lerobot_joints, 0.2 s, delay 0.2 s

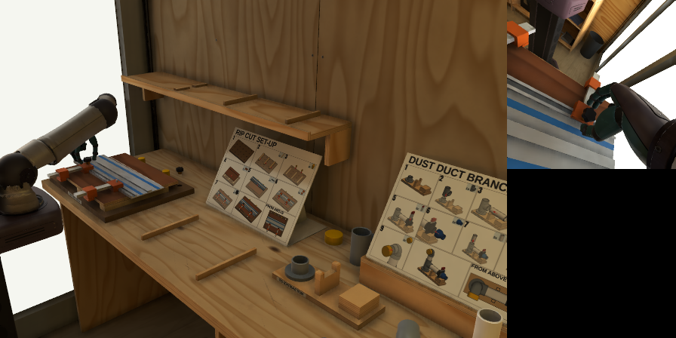R joints -15 74 66 52 -29 98 -114, 435 387 103, 0 -1 -100, -100 6 0, 40, tips 15 19 125, 23 74 125, 6 75 126, -10 40 66, -21 39 59. Torso joints 647. Base. Camera -327 -1466 811, 62 69 -37, 75 -67 -1
{"j1.pos": -15.3, "j2.pos": 73.7, "j3.pos": 65.7, "j4.pos": 52.0, "j5.pos": -28.6, "j6.pos": 98.1, "j7.pos": -114.5, "grip.pos": 42, "thumb_x.pos": 15.2, "thumb_y.pos": 19.2, "thumb_z.pos": 124.7, "index_x.pos": 23.4, "index_y.pos": 74.3, "index_z.pos": 125.4, "middle_x.pos": 6.0, "middle_y.pos": 74.6, "middle_z.pos": 125.5, "ring_x.pos": -9.6, "ring_y.pos": 39.8, "ring_z.pos": 66.1, "little_x.pos": -20.8, "little_y.pos": 39.4, "little_z.pos": 59.4, "t1.pos": 646.7, "forward.pos": 0.0, "left.pos": 0.0, "turn_left.pos": 0.0}

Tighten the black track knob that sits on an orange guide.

{"j1.pos": -14.8, "j2.pos": 73.6, "j3.pos": 66.0, "j4.pos": 52.4, "j5.pos": -28.4, "j6.pos": 97.8, "j7.pos": -114.8, "grip.pos": 27, "thumb_x.pos": 15.3, "thumb_y.pos": 27.2, "thumb_z.pos": 124.8, "index_x.pos": 23.4, "index_y.pos": 67.0, "index_z.pos": 125.5, "middle_x.pos": 6.0, "middle_y.pos": 66.3, "middle_z.pos": 125.6, "ring_x.pos": -9.8, "ring_y.pos": 40.4, "ring_z.pos": 65.8, "little_x.pos": -21.4, "little_y.pos": 39.4, "little_z.pos": 59.5, "t1.pos": 646.7, "forward.pos": 0.0, "left.pos": 0.1, "turn_left.pos": 0.0}
